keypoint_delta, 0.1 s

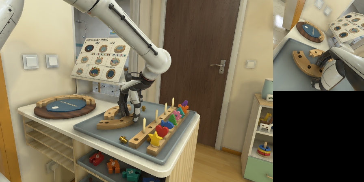R -21 280 672, 0 100 3, -59 -2 81, 56, tips 21 28 177, 33 105 178, 9 104 178, -14 57 94, -30 55 84. Base. Camera 326, 1 24 97, 100 -4 0

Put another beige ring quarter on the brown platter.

R492493498503498491497502497t500500500m500506503r500500499l500500500 B500500500
